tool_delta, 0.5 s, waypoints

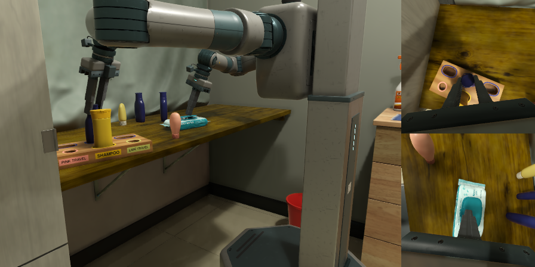R -57 202 1366, -34 94 5, -58 -25 77, 0. L -352 129 964, -30 94 13, 39 0 92, 34. Base. Camera 1025, 0 22 98, 100 1 0

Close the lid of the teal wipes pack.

R494490521500500500500 L500500500500500500492 B500500500
